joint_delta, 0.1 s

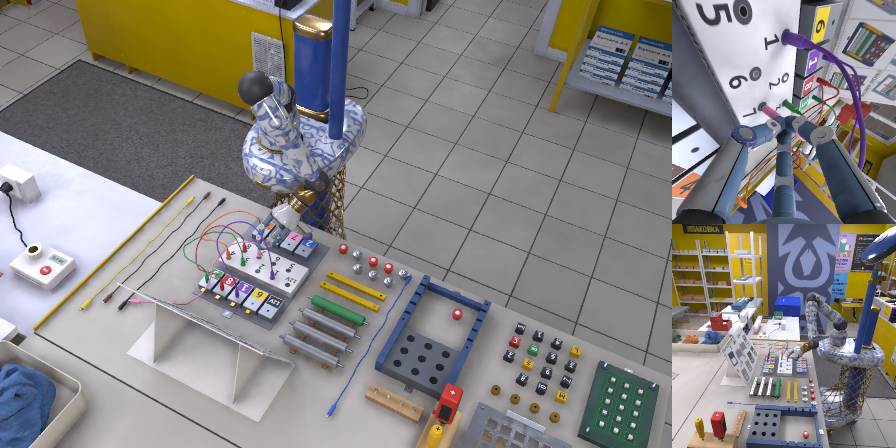R joints -14 46 42 125 -99 74 164, 465 195 922, 68 -34 -65, 49 -45 75, 0, tips 0 -5 148, 5 4 149, -6 4 149. Torso joints 572. Base. Camera 1516 963 2382, -62 -31 -72, -49 87 4

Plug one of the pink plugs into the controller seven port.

R501501498503497498503510t500515491i481488487m519489488 B500500500
